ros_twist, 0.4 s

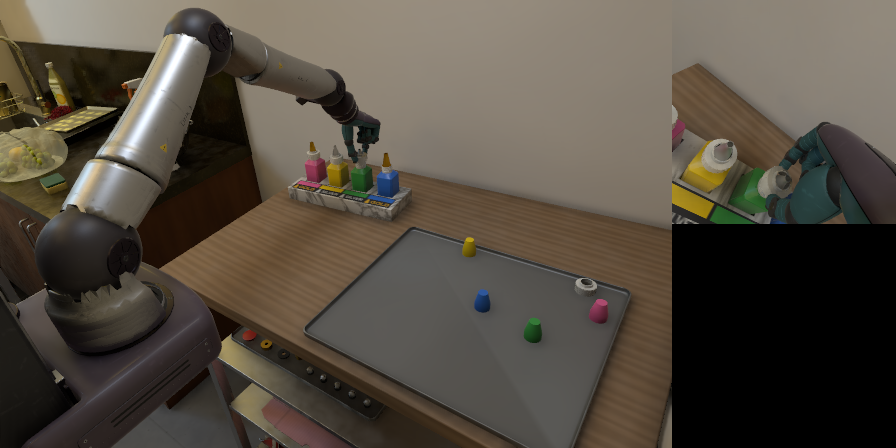R 777 130 133, 1 -1 -100, 100 5 1, 17, tips 15 25 124, 15 69 125, 6 45 62, -10 43 56, -22 41 51. Base. Camera -98 -552 627, 63 57 -53, 62 -78 -11

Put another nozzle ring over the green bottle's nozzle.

twist: {linear: {x: 0.000, y: 0.001, z: -0.008}, angular: {x: 0.00, y: 0.00, z: 0.00}}
gripper: {position: 0.002}
thumb: {thumb_x: -0.001, thumb_y: -0.004, thumb_z: 0.002}
index: {index_x: -0.001, index_y: 0.005, index_z: 0.002}
middle: {middle_x: 0.000, middle_y: 0.000, middle_z: 0.000}
ring: {ring_x: 0.000, ring_y: 0.000, ring_z: 0.000}
little: {little_x: 0.000, little_y: 0.000, little_z: 0.000}
cmd_vel: {linear: {x: 0.000, y: 0.000}, angular: {z: 0.000}}
